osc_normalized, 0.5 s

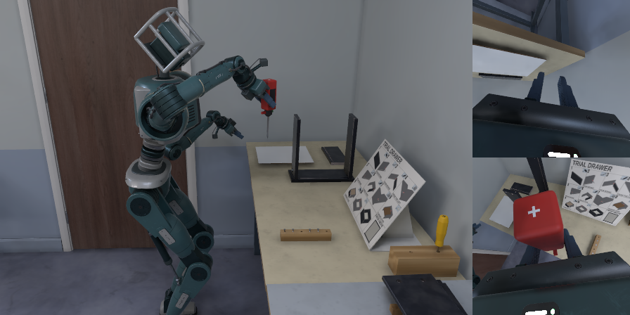R 429 -190 458, 58 42 -70, 58 -81 0, 42. L 332 530 97, 67 39 -63, -36 91 19, 28. Base. Camera 317 -1679 829, 0 93 -36, 100 0 -1

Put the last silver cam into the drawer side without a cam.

[0.000, 0.000, 0.000, 0.000, 0.000, 0.000, 0.42, 0.000, 0.000, 0.000, 0.000, 0.000, 0.000, 0.48, 0.026, 0.216, 0.045]
